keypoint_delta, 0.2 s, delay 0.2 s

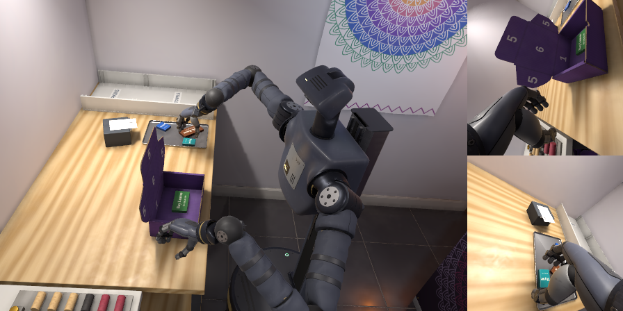R -113 861 1211, -1 100 0, -87 -1 49, 63, tips 15 8 124, 21 86 126, 4 86 125, -12 86 122, -27 87 110. L -99 858 625, -48 85 -19, 63 19 -75, 45, tips 15 -17 124, 22 -77 125, 4 -77 126, -12 -78 122, -27 -80 109. Base. Camera 1834, 6 62 78, 100 -9 0

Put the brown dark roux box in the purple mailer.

R498505589490500494511500510t500500500i500501500m500500500r500500500l500503499 L500500500t500500500i500499501m500500500r500499500l500500500 B500500500
